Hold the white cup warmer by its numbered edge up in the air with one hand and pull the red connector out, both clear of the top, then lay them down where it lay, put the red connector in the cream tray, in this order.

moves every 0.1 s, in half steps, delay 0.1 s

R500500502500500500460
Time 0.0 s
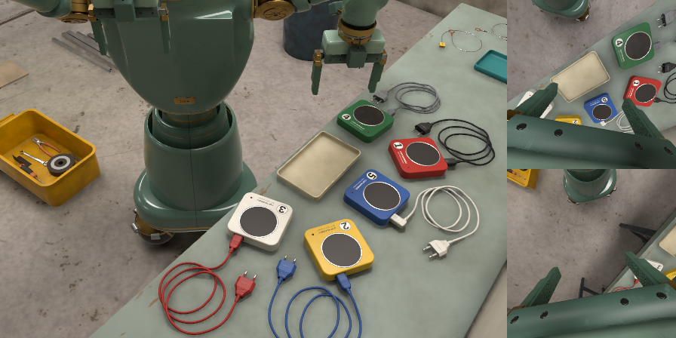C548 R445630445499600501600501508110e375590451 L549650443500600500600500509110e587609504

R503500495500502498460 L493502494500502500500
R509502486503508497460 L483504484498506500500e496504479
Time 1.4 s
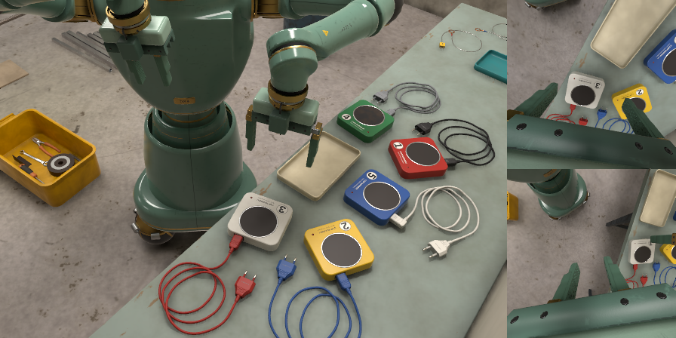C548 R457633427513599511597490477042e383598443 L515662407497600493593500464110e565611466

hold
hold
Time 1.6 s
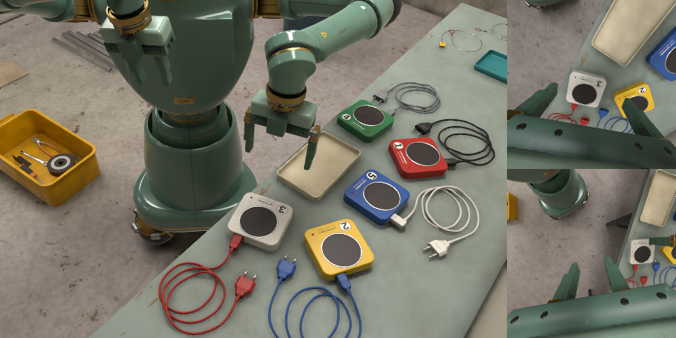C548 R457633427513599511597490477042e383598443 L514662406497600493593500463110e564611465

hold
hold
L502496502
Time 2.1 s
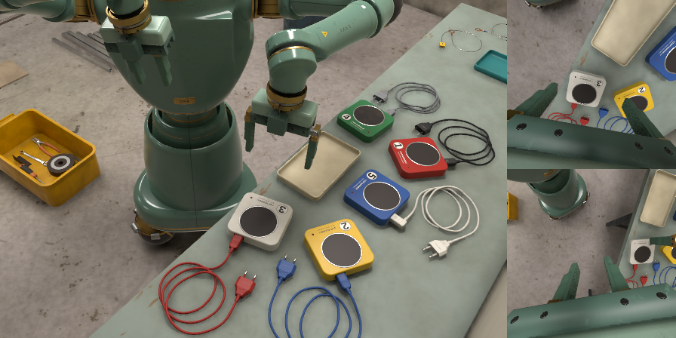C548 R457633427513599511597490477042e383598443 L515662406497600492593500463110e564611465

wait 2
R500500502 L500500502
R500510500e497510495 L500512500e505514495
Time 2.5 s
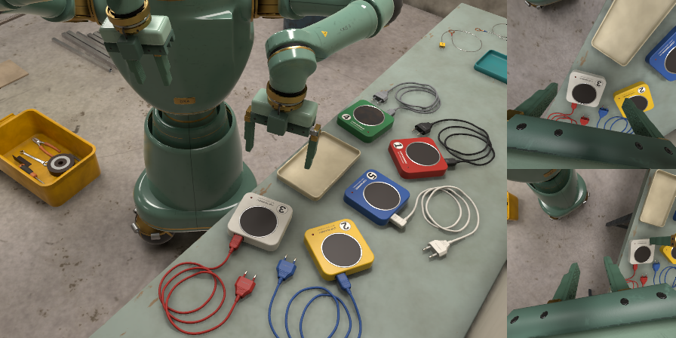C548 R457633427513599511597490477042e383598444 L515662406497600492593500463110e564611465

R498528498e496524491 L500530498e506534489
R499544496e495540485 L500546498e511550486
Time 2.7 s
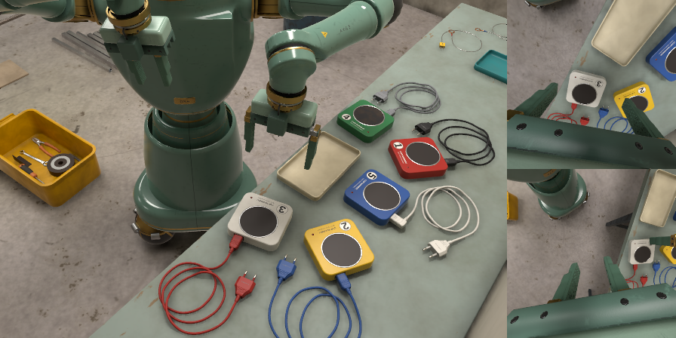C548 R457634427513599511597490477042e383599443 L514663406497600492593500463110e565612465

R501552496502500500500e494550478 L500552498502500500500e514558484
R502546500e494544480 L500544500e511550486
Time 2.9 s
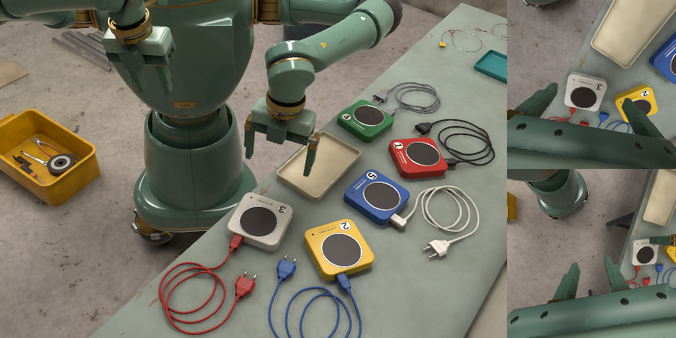C548 R457639426513599511597490477042e382603441 L515669406497600492593500463110e566618464

R499534504e495536485 L500534502e508538490
R499530504e495534487 L500530502e508534491
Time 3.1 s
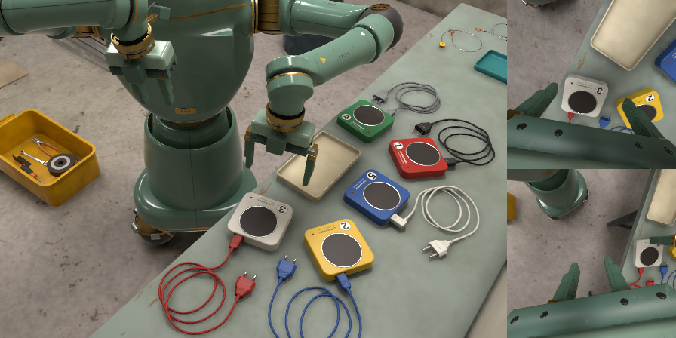C548 R457645425513598512597490477042e382608439 L515674405497600493593501463110e567624462

R500532502e497534487 L500532502e508534491
R500534502e495538485 L500534502e510540490
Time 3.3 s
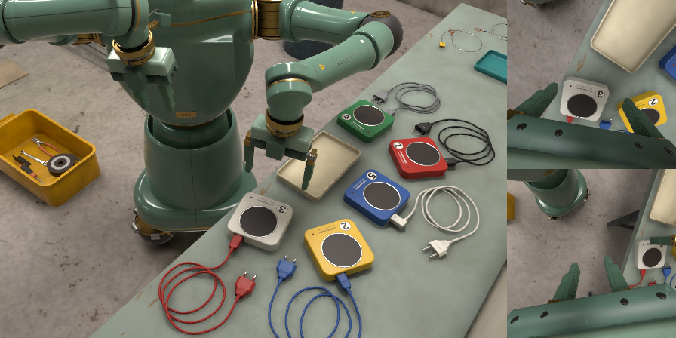C548 R457649426513598511597490477042e381612437 L515678406497600493593501463110e568628461

R499532504e495540483 L499532504e510540490
R501522506498500500500e497532487 L499520504498500500500e509532494
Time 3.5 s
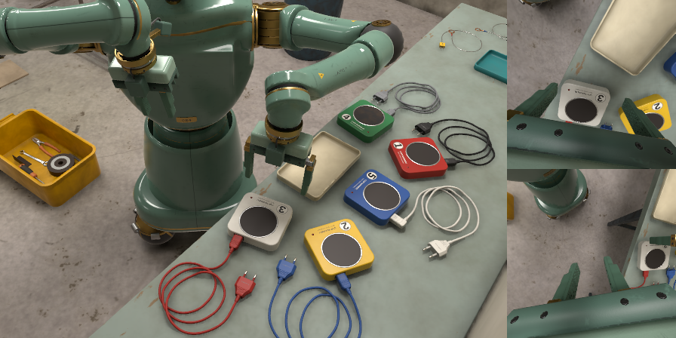C548 R457653426513598511597490477042e381617436 L515682406497600493593500463110e569632460

R500506508e497516493 L499504504e507516495
hold
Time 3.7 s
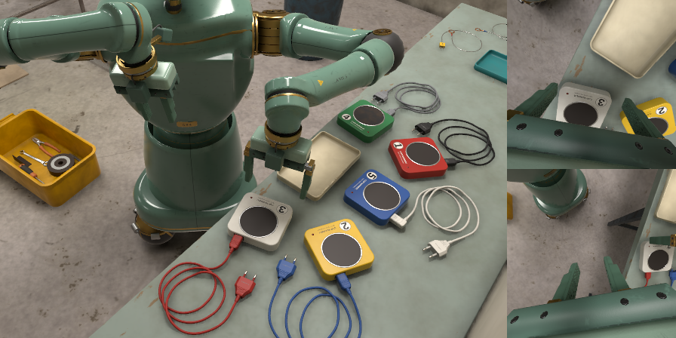C548 R457656426513599511597490477042e381620434 L515684406497600492593500463110e570636459

hold
hold
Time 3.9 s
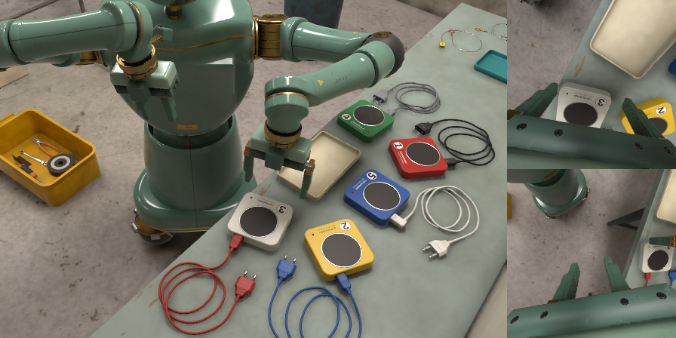C548 R457655427513599511597489477042e381621434 L515684406497600492593500463110e570637459

hold
L498512502
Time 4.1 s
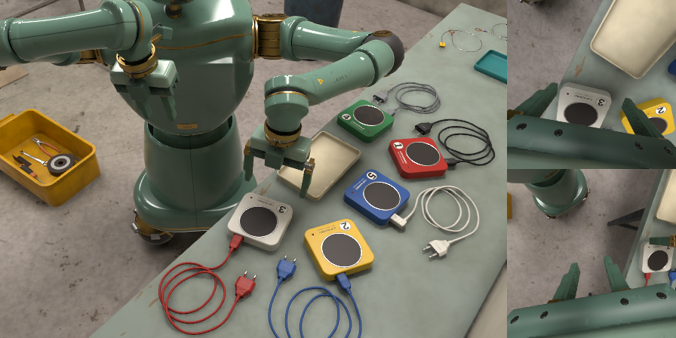C548 R457655427513599511597489477042e381621434 L515684406497600492593500463110e570637459

L493524503
L492532500
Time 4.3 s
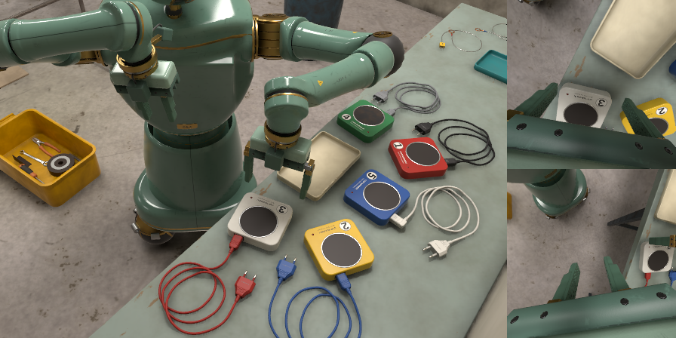C548 R457655427513599511597490477042e381621434 L514685406497600492593500463110e570637459

L493534496
L492528490
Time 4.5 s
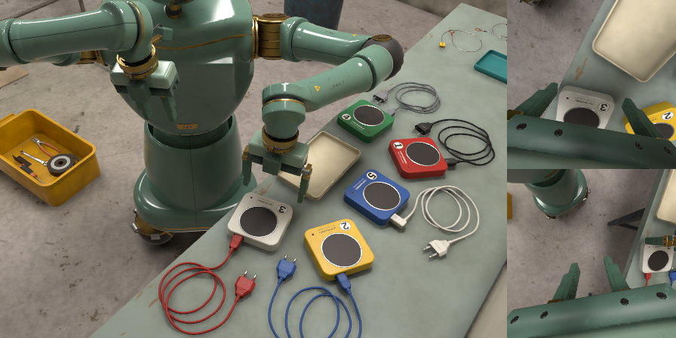C548 R457655427513599511597490477042e381621434 L513689406497600492593500463110e570639458

L491518484
L491514484
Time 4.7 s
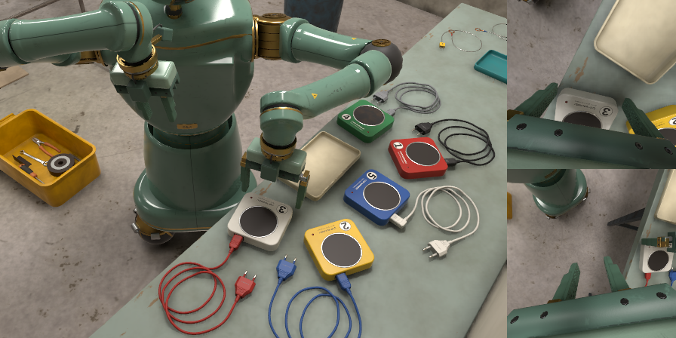C548 R457655427513599511597490477042e381621434 L513692405497600492593500463110e570641457

L493512486
L496510491
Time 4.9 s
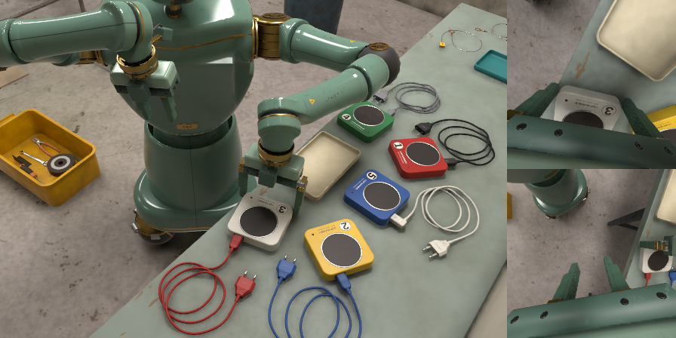C548 R457655427513599511597490477042e381621434 L512694403497600492593500463110e568642455

L497508493
hold
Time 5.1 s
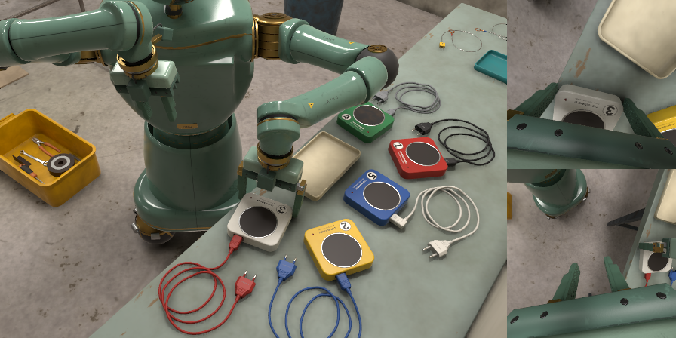C548 R457655427513599511597490477042e381621434 L511695402497600492593500463110e568642454

hold
hold
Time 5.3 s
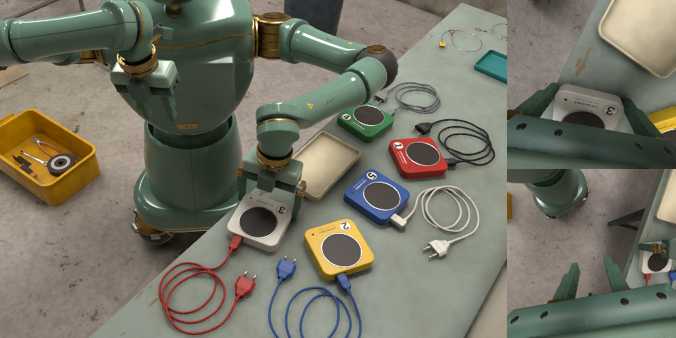C548 R457655427513599511597490477042e381621434 L511695402497600492593500463110e568642454

L498504498498500500490
L498504498498500500490
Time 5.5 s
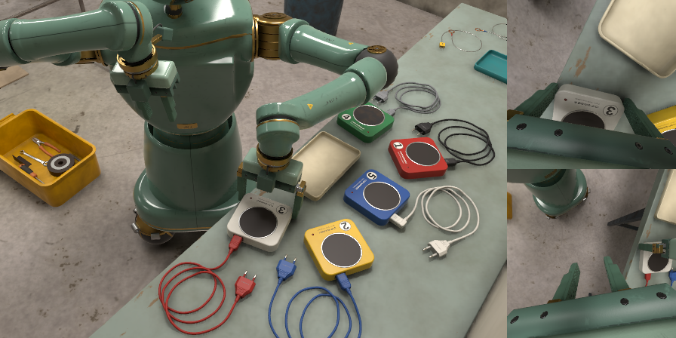C548 R457655427513599511597490477042e381621434 L511695402497600492593500463110e568642454

R500500498 L498502498500500500490
R504502491500504498500 L498494500
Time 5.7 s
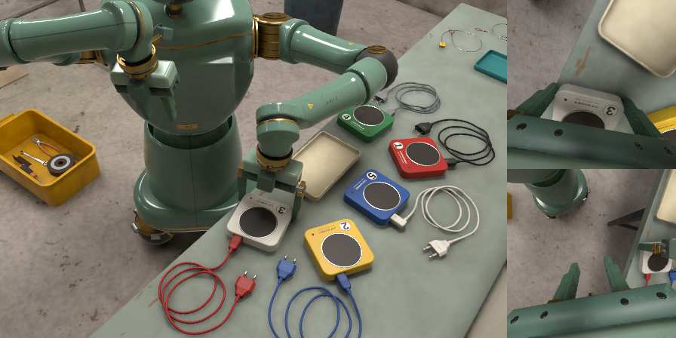C548 R457655427513599511597490477042e381621434 L511695402497600492593500462110e568643454

R510504482503510497500 L500484500
R521506468506516493500 L500468498498504500500
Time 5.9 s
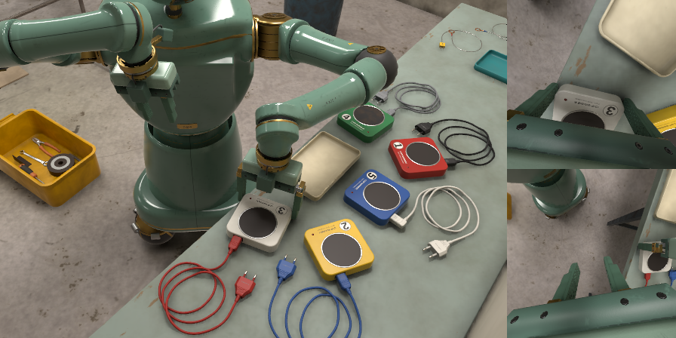C548 R457656426514598511596489476042e381621434 L511695401497600492593500462109e567642454

R530508453508522490500 L503456497497510497500
R534510444511528488500 L504456491495518497500
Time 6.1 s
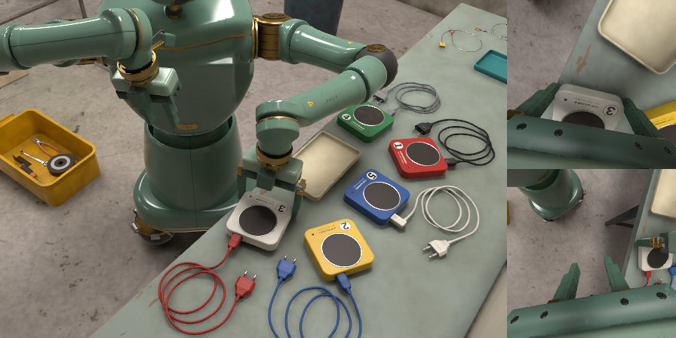C548 R459656422517598512594487470042e382623432 L511692401497600492592500461109e567641454

R538512438511530488500 L507460485495524495500
R540512437511530488500 L510464484493528492500
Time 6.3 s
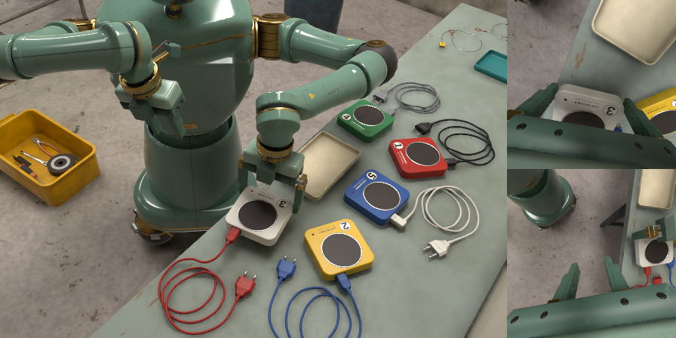C548 R463657416522596514590485459042e385625431 L511687400498600491589498455109e566639454

R538510435511530488500 L508468483493530492500
R538510435511530488500 L508468481493532492500
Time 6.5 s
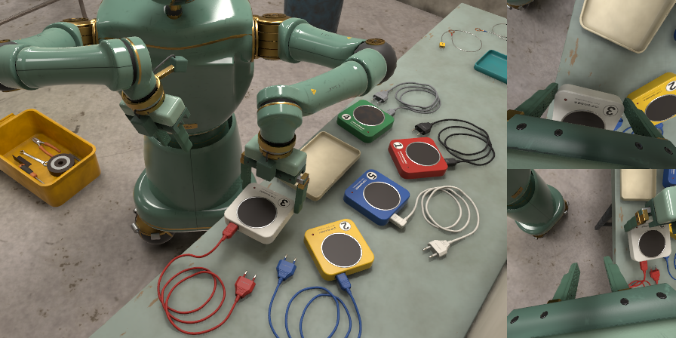C548 R468659409528595516584483449042e389628429 L513684398499599489584495446109e566638454

R538512435509530488500 L508468481491532494500
R540512437509530488500 L508470481491532494500
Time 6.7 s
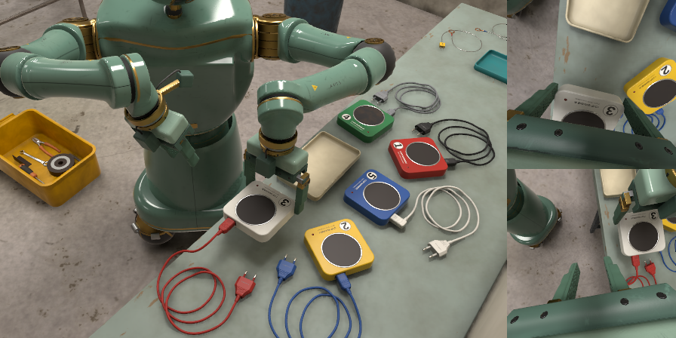C548 R472660401534593517577483439042e394631427 L513680396501599487576491436109e565637453

R540510437509530488500 L508470481493530492500
R536510438509530488500 L507474485495526493500
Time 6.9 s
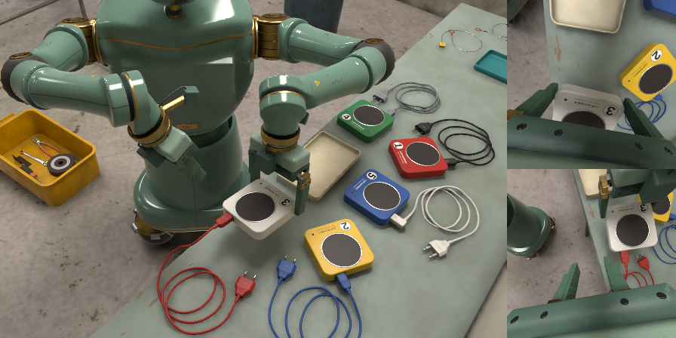C548 R476662394540590516569482430042e399633427 L514677393501599484567487427109e564637453

R532508445508526490500 L504478489495520497500
R525504460506518493500 L501486494496514499500
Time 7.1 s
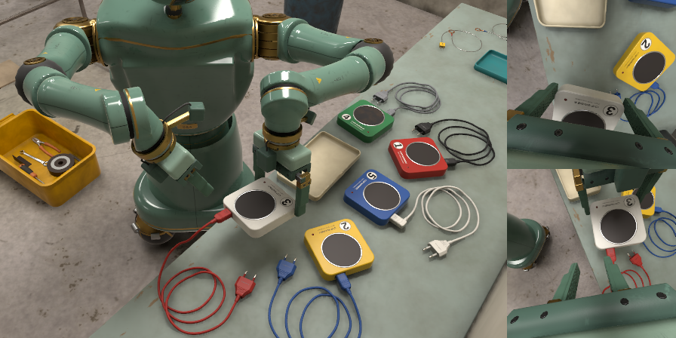C548 R481663387546588515559482422042e405635426 L515674391502598482559484421109e563637452

R516504475501512494500 L500492498498506500500
R507502487 L500496500498502500500
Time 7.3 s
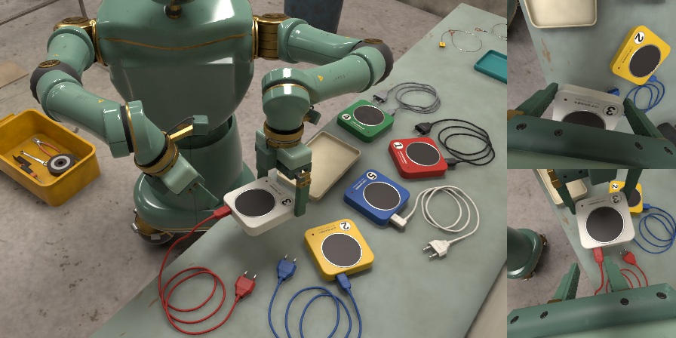C548 R483664382549586514553483417042e411636427 L516673390502598481554483417109e563637452

R503498497 L500496502
R502496500500502500500
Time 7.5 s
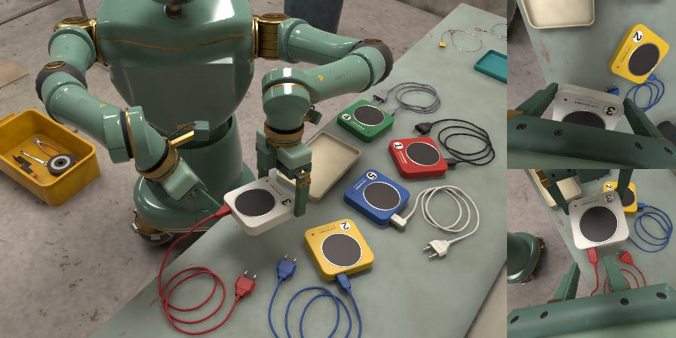C548 R484664380551585513551483416042e412637427 L516673390502598480553482417109e563637452

hold
hold
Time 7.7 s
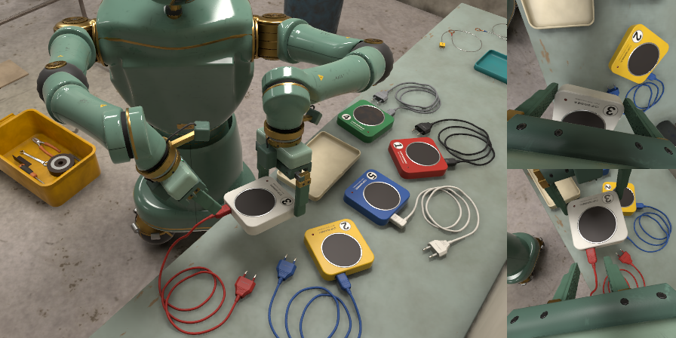C548 R485664380551585513550483415042e412637427 L516673390502598480553482417109e563637452

R507508506
R517520508
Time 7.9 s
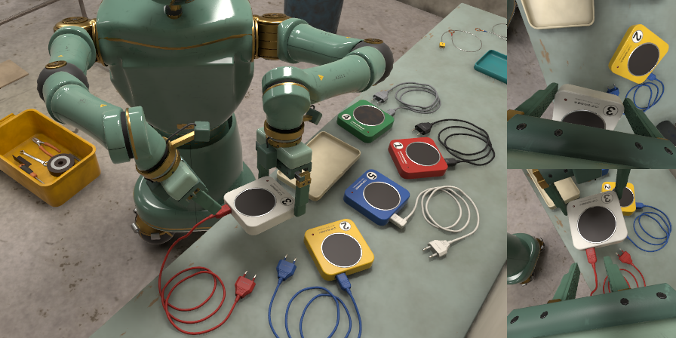C548 R485664380551585513550483415042e412637427 L516673390502598480553482417109e563637452

R521532508
R521536508
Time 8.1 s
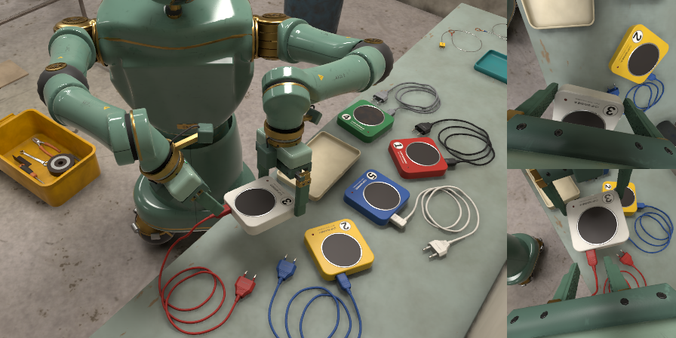C548 R486666381551585513550483415042e412638427 L516673390502598480553482417109e563637452

R514528503
R508520502
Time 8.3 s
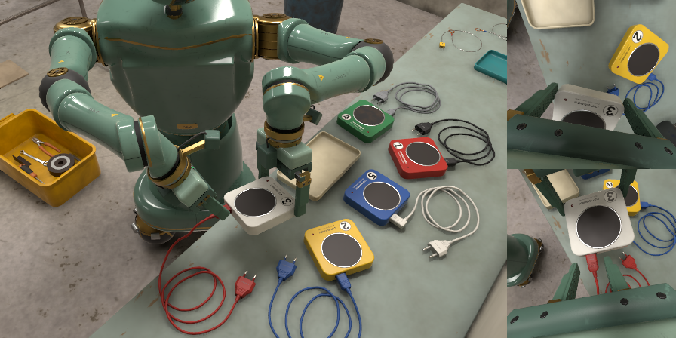C548 R489670381551585513550483415042e413641426 L516673390502598480553482417109e563637452

hold
hold
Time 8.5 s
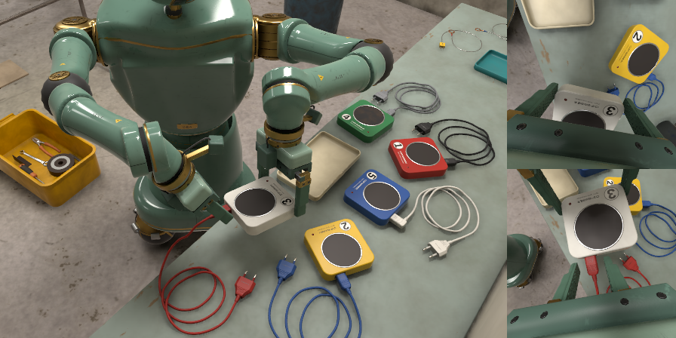C548 R490673381551585513550483415042e413642426 L516673390502598480553482417109e563637452

R498498502
R500500502500500500460
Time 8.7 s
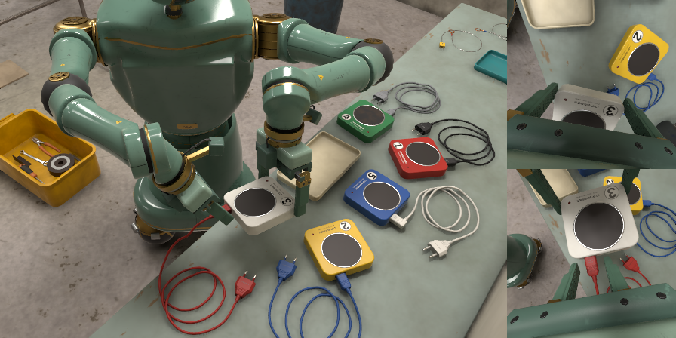C548 R490673381551585513550483415042e413642426 L516673390502598480553482417109e563637452

R500500502500500500460
R500498502500500500463
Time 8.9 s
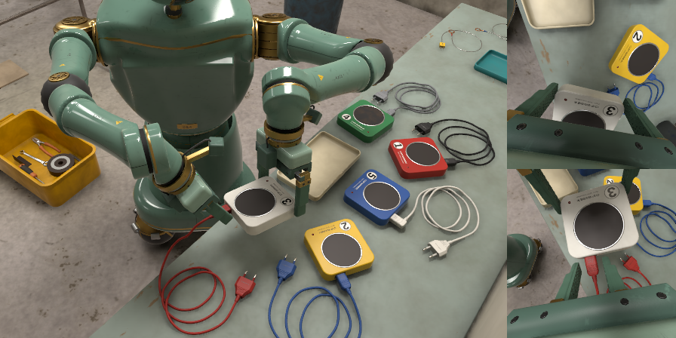C548 R490673381551585513550483415022e413643426 L516673390502598480553482417109e563637452

hold
R496498501
R492498498
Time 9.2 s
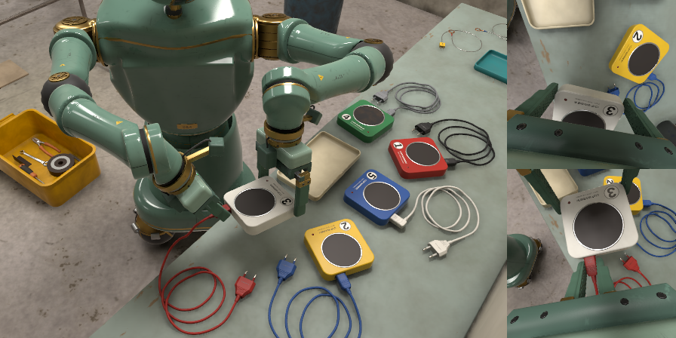C548 R490673381551585513550483415018e413643426 L516673390502598480553482417109e563637452

R485498493
R476498487
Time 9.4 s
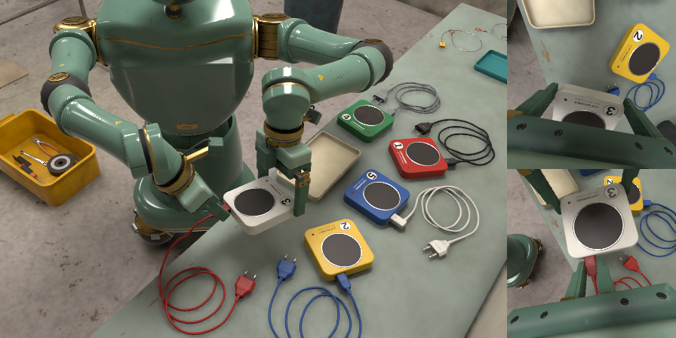C548 R489673381551585513550483415018e413643426 L515673390501598480553482417109e563637452

R465498480
R456500476
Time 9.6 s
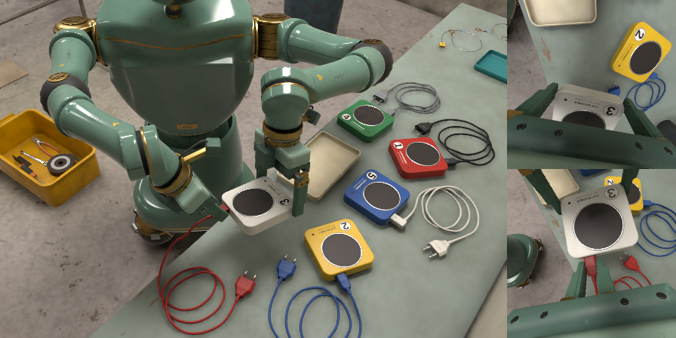C548 R488673381552584514551483415018e412643426 L515673390501598480553483417109e563637452

R458498477
R474498488
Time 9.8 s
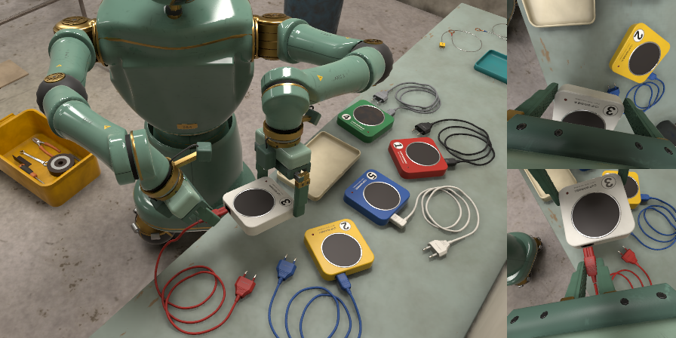C548 R484674378551585513550483415018e410643425 L516673390502598480553482417109e563637452

R485498493
hold
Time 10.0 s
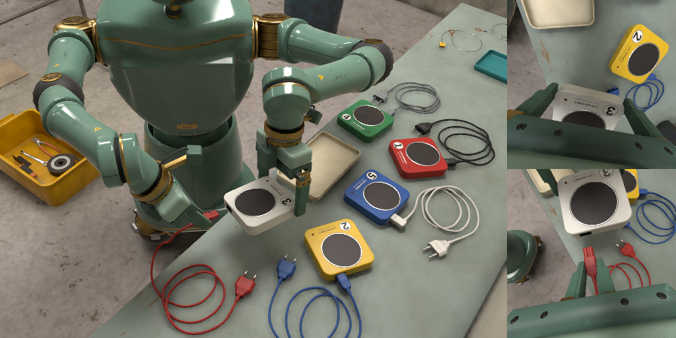C548 R481673376551585513550483415018e409642425 L516673390502598480553482417109e564637452

hold
hold
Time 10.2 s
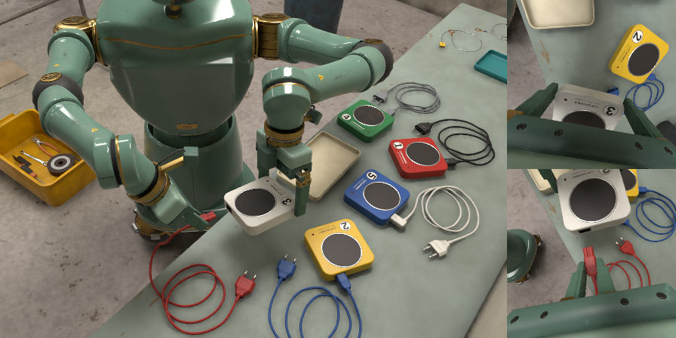C548 R480673376551585513550483415018e409642425 L516673390502598480553482417109e563637452

R504508501500502500500 L497502503500496502500
R508520500500504500500 L496508507502490502500
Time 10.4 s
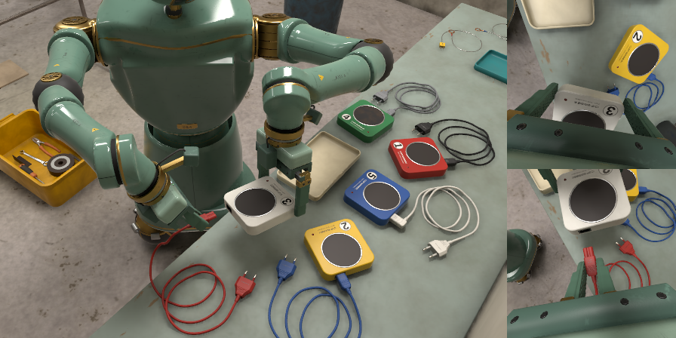C548 R480674376551585513550483415018e409642425 L516673390502598480553482417109e563637452

R517534497502510500500 L495516513503482505500
R523546497502514500500 L492522517505476507500
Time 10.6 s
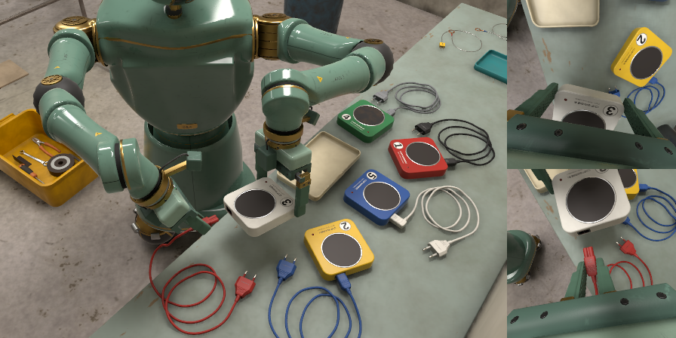C548 R481677375551585512548483414018e409644425 L515674391502598481558484420109e564637452

R526554495502514502500 L492528521505472507500
R524556495502514502500 L491530523505468507500
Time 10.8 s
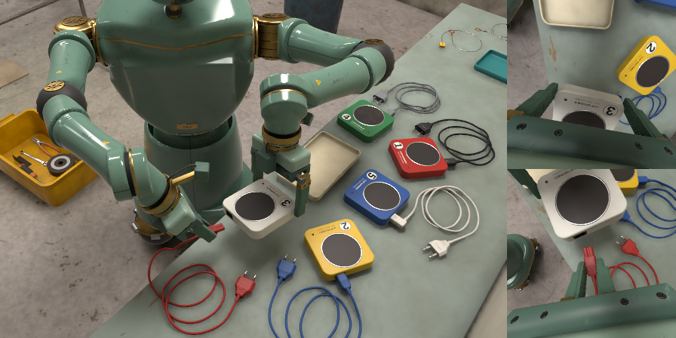C548 R484683375551585510543485411018e410647424 L515678393501599483566487426109e564638453

R519550496502512500500 L491530523507468508500
R513540499500508500500 L491530523507468508500
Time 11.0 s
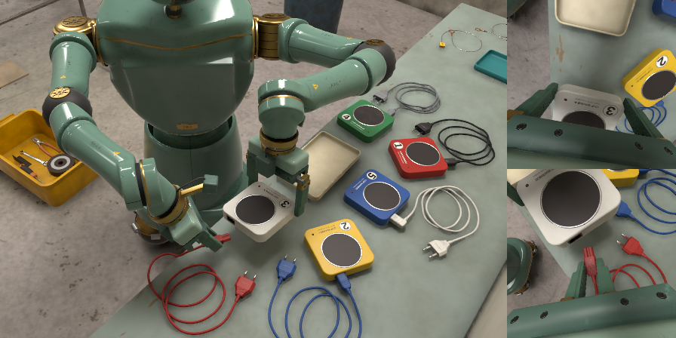C548 R487689374551586508539486409018e412650424 L514681395501599485575490435109e565638453

R506528499500504500500 L492530521507468508500
R502518500 L492530521505470507500
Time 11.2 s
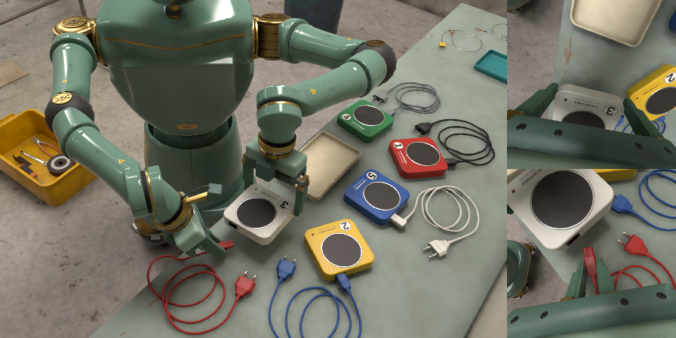C548 R488693374551586507536486408018e412653424 L513685398500599488583494445109e566639454

R500510502 L492530519505474507500
L493528515503480507500
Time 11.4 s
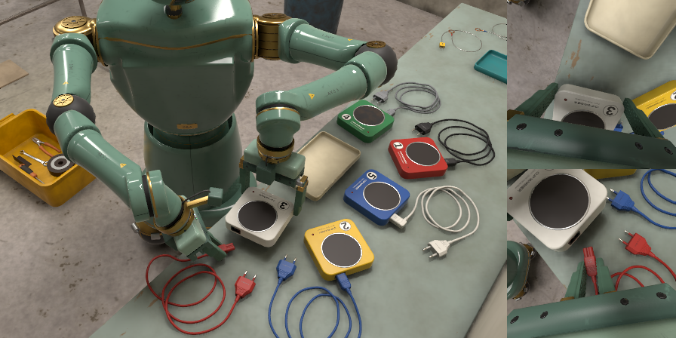C548 R488695374551586507536486408018e412654424 L512689400499599490589497455109e566639454

R500500502 L496524509501486504500
L499522506
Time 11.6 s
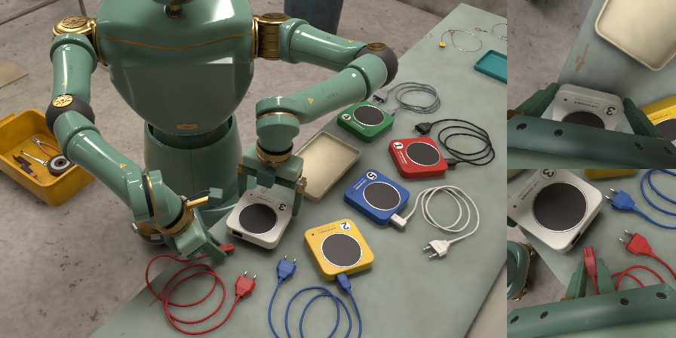C548 R488695374551586507536486408018e412655424 L511692401497600491592499461109e567641454

L499516504500498500500
L498508502
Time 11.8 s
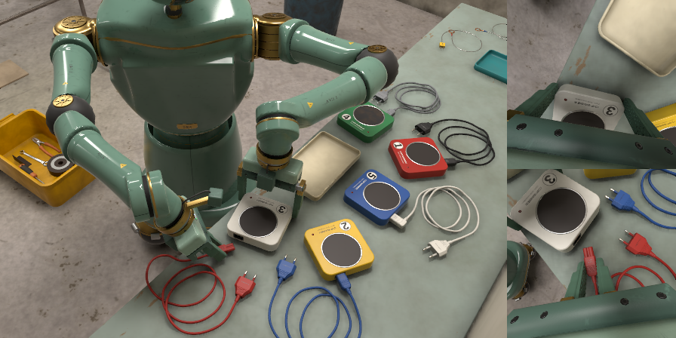C548 R488695374551586507536486408018e412655424 L511695402497600492593500463109e568642454

hold
hold
R500500502500500500512 L498504500500500500510
